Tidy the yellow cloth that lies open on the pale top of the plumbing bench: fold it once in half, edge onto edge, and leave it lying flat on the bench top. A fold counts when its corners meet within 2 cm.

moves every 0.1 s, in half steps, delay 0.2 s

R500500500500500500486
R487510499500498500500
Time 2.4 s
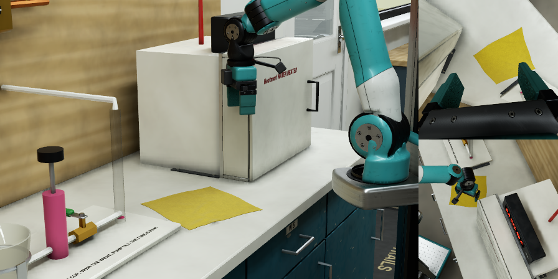C515 R520600684500600500526500403094e577516642

R467524497500492500479
R444542498500488500500
R428554496500486500486
R420564494500484500500
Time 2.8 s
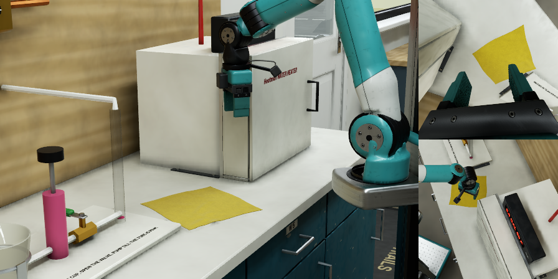C515 R515603683500600500529500404065e574517644

R419568495500484500485
R422572498500484500500
R424576497501484502487
R430578495501484502500
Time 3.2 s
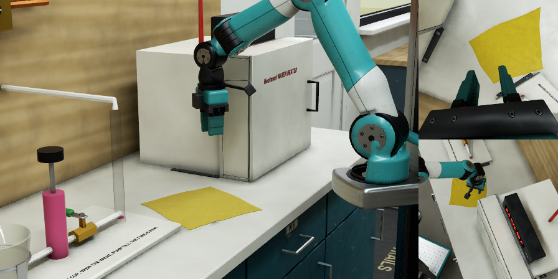C515 R499616683501600500539500408036e559524650

R434582497501484502500
R443582496498484501500
R453580497498486501500
R466568498501486502500
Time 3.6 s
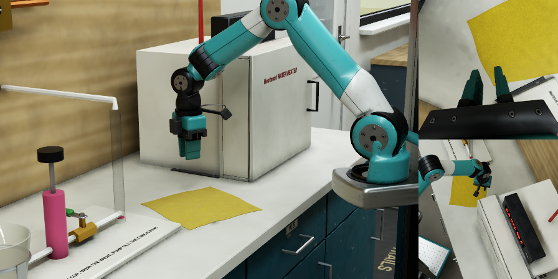C515 R485633682500600500550500413023e543534654

R476554499501488502500
R487534499500490500500
R496516500
hold
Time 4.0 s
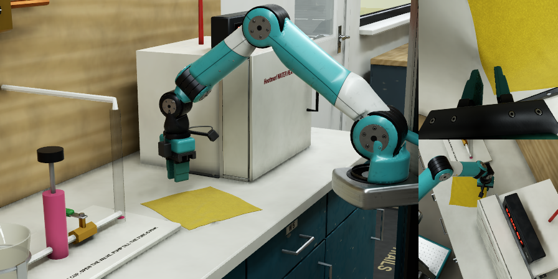C515 R478646682500600500557500418023e533545657

hold
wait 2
R498518504
R496536505
R496542505500502500500
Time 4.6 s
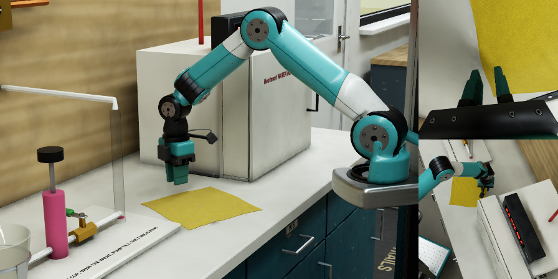C515 R478647682500600500559500419023e532546658

R498530501
R500522500
R502514499
R502508499
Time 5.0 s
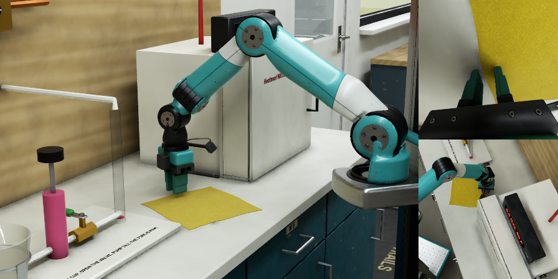C515 R478654683500600500558500419023e529550659

R502502496500500500493
R504500495
R504500495500500500492
R502500496
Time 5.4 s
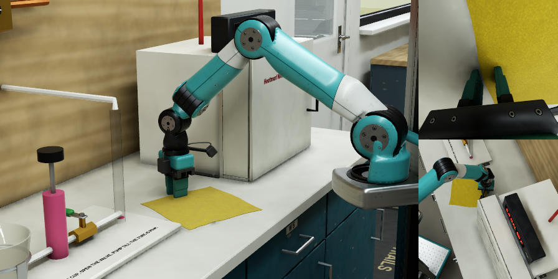C515 R478656682500600500558500418017e529551659

R502500496
hold
hold
hold
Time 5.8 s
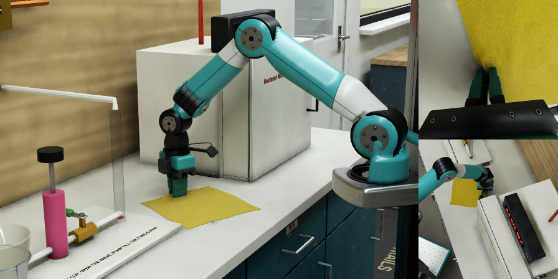C515 R478656682500600500558500418008e529551659

R500500500500500500495
hold
hold
hold
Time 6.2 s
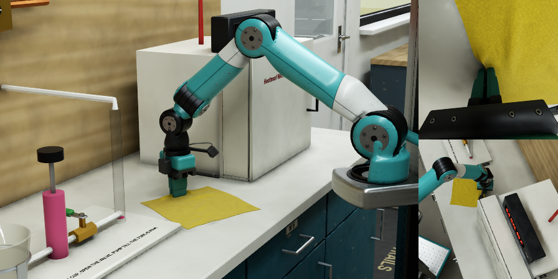C515 R479656681500600500558500418002e529551659

hold
R500498500
R501492497506500506500
R504482495519500514500
R506476491530500521500
R510476489534498523500
R510480486535498525500
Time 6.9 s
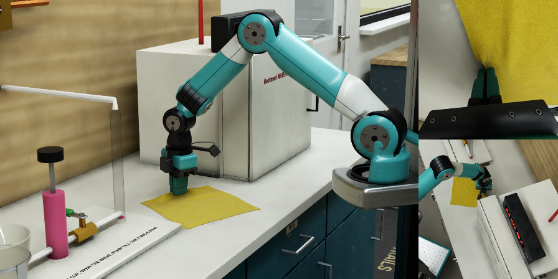C515 R479653681494599508558510419002e530548657

R512482485532500524500
R512486482532500524500
R516488480534500523500
R516490478535502525500
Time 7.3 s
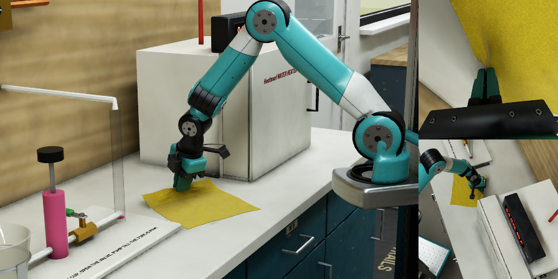C515 R481650678479594529555535424002e534540647

R519490474535502525500
R515494479527500520500
R507496488
R502500499504500502500
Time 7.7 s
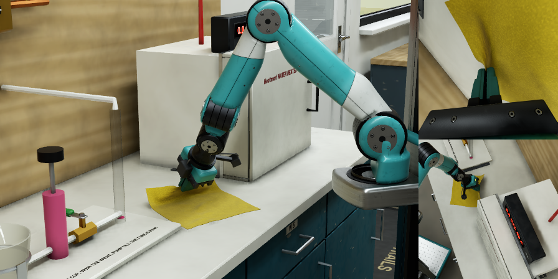C515 R485647673463577552545564437002e533539637

R500500500
hold
hold
hold
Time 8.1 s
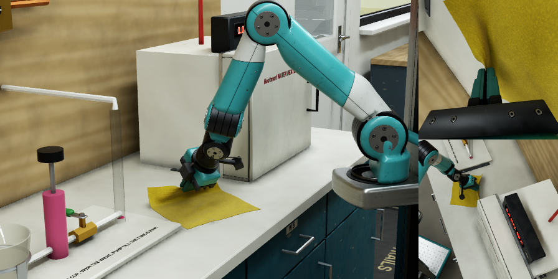C515 R485647673461574554543567440002e532540633

hold
hold
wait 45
R510498486509500506500
R522498471515500512500
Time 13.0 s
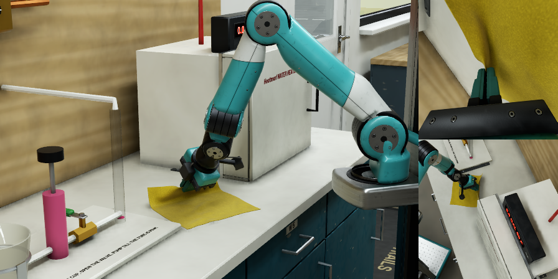C515 R485647672461574554543567439002e532540633

R528496458515500512500
R529494460510500508500
R531488456504500502500
R533488455497500495500
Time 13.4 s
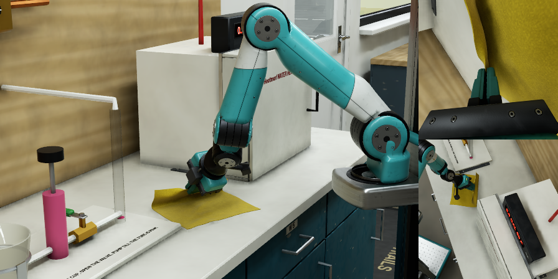C515 R489647666457567560539574445002e530542627

R533488455490500492500
R533492455486500490500
R533498455484500489500
R531504456484500486500
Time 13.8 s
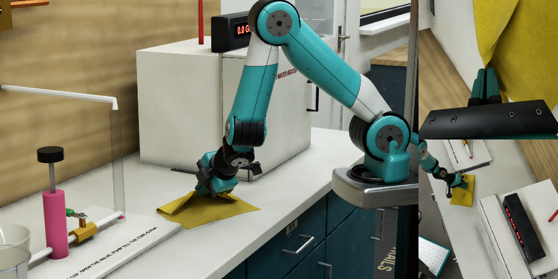C515 R496644657458570558541571443002e534538619

R531510456484500486500
R529514460482500488500
R526520467482500488500
R520524473481500486500
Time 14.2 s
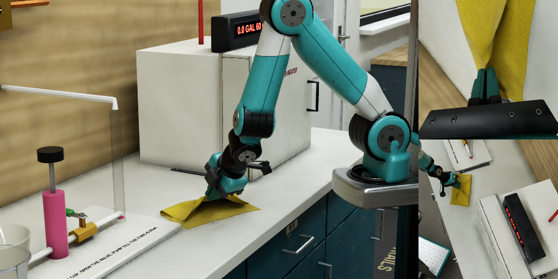C515 R502645648465580549547561435002e540533617

R513526480478500484500
R509524487478500484500
R504514495485500491500
R502506496492500495500
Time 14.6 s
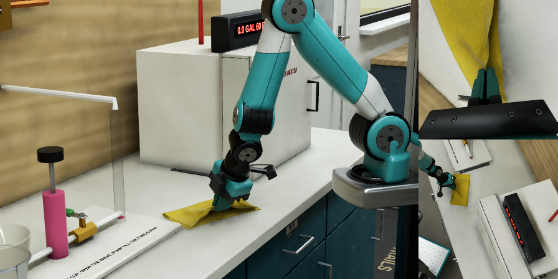C515 R506650643473589537552546428002e541532619

R500500500
hold
hold
hold
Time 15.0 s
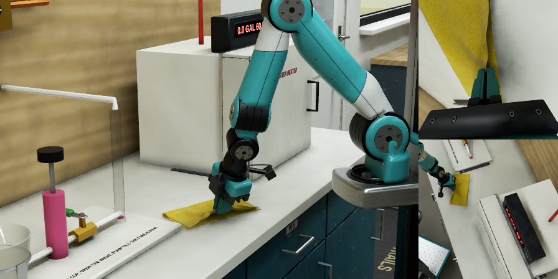C515 R506651642476591533553540426002e541532622

R500506500489500490500
R500512500476500482500
R498510501469500477500
R500506500470500479516
R500502500480500487500
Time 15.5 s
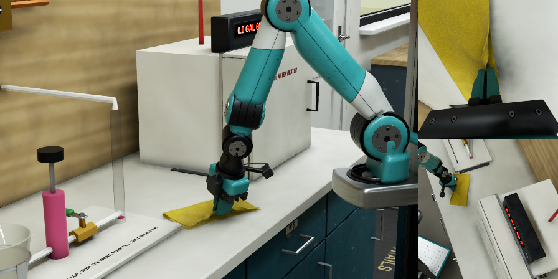C515 R506653643484596523556528422002e541532626

hold
hold
R502500499499500498500
R504502495489500490500
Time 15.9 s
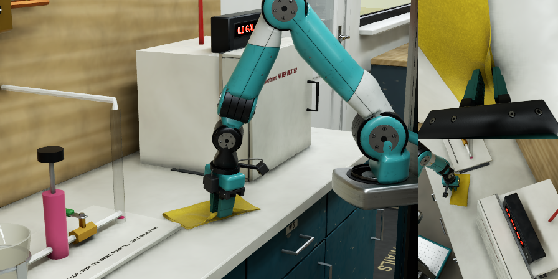C515 R506653642492599511558514420018e540532633

R506504491480500484500
R510502486482500488500
R516496480491500494504
R516482478496500498500
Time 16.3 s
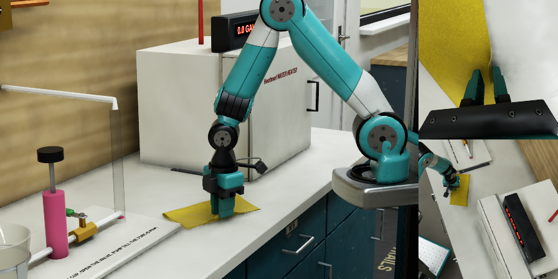C515 R507654641499600503558503419018e540533635

R515466479499500498536
R512438482500500500500
R512416485500500500540
R512398485500500500530
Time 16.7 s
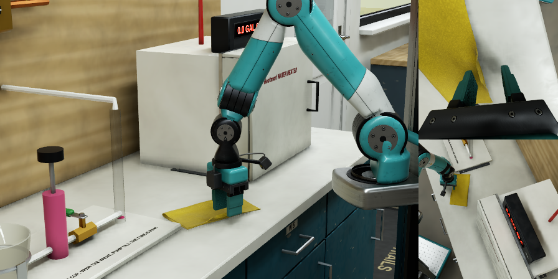C515 R510649637500600500558500419054e543530634

R510394486500500500518
R510406489
R505430492
R502460496
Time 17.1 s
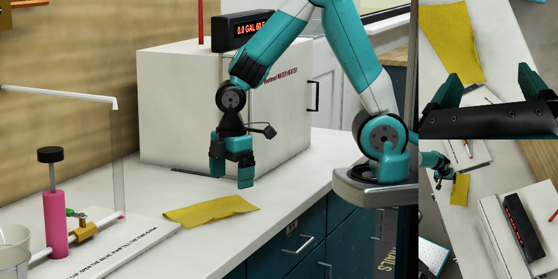C515 R512629634500600500558500419094e561520631

hold
R500498500
hold
hold
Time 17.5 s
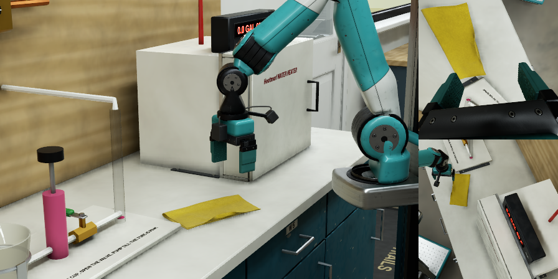C515 R513621633500600500558500419094e569517631

hold
hold
hold
hold
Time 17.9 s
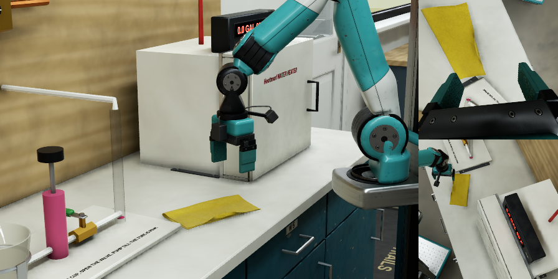C515 R513621633500600500558500419094e569517631

hold
hold
hold
hold
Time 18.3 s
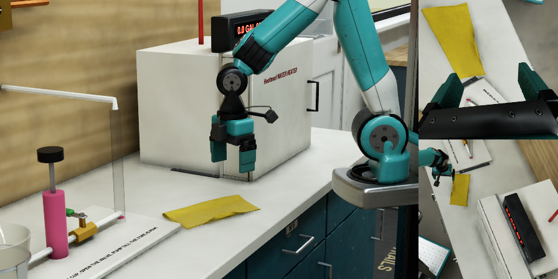C515 R513621633500600500558500419094e569517631

done
